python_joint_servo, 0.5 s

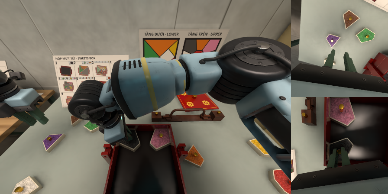R joints 138 -8 -101 93 -76 94 -9, 398 65 99, 8 -28 -96, -96 -27 0, 13. L joints 150 75 -105 119 -77 98 52, 418 378 162, 0 0 -100, 14 -99 0, 29. Torso joints 342. Base. Head 0 41. Camera 220 0 450, 75 0 -66, 0 -100 0
right.servo_j([2.410, -0.135, -1.760, 1.617, -1.334, 1.633, -0.152])
right.gripper.move(0.013)
left.servo_j([2.620, 1.312, -1.824, 2.076, -1.351, 1.710, 0.901])
left.gripper.move(0.029)
torso.move(0.342)
base.move(0.000, 0.000, 0.000)
head.move(0.001, 0.724)

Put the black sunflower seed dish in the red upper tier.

right.servo_j([2.410, -0.135, -1.760, 1.617, -1.335, 1.633, -0.152])
right.gripper.move(0.028)
